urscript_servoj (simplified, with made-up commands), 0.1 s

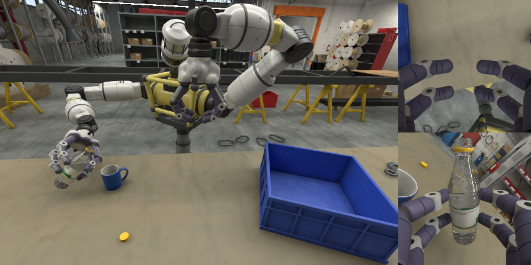R joints 91 38 -97 111 7 -23 130, 831 53 138, 63 76 -17, 62 -37 69, 51, tips 29 -39 234, 29 38 234, -29 39 234, -29 -41 235. L joints -5 136 31 106 -40 93 -32, 498 456 349, 0 0 -100, 41 -91 0, 42, tips 29 34 211, 29 -34 211, -29 -34 211, -29 34 211. Torso joints 439. Camera 1066 813 631, -76 -47 -45, -54 84 3
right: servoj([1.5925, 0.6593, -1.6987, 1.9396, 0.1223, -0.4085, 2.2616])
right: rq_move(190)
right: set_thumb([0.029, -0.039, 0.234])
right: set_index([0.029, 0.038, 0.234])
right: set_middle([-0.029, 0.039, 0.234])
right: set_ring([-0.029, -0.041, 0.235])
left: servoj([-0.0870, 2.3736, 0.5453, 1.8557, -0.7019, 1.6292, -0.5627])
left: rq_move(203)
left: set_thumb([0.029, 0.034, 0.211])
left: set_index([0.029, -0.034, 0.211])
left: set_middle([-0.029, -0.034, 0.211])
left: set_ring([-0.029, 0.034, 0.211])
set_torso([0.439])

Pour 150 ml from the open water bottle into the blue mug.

right: servoj([1.6126, 0.6540, -1.7358, 1.9436, 0.0687, -0.4101, 2.1936])
right: rq_move(209)
right: set_thumb([0.029, -0.022, 0.229])
right: set_index([0.029, 0.015, 0.227])
right: set_middle([-0.029, 0.016, 0.227])
right: set_ring([-0.029, -0.014, 0.226])
left: servoj([-0.0854, 2.3740, 0.5462, 1.8538, -0.7005, 1.6315, -0.5633])
set_torso([0.437])
